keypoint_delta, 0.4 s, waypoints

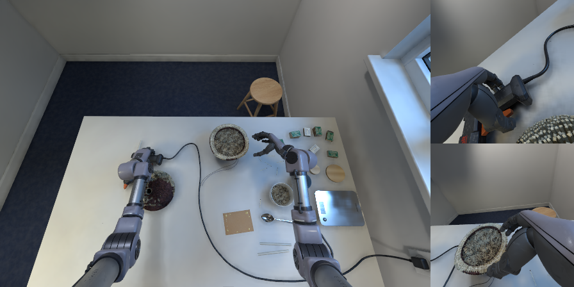R 192 754 293, -74 67 1, 9 8 99, 77, tips 15 1 125, 25 93 126, 5 93 126, -15 93 122, -37 91 108. L -361 928 273, 0 100 1, 1 1 -100, 65, tips 15 -7 124, 24 -87 125, 5 -87 125, -14 -87 122, -35 -81 111. Base. Head 0 68. Camera 1697, 0 93 37, 100 0 0

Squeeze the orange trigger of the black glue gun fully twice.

R500500500499500496500501505t500500500i500500500m500500500r500500500l500501500 L500500503499501508499501491t500499500i500508500m500508500r500508500l498493498 B500500500
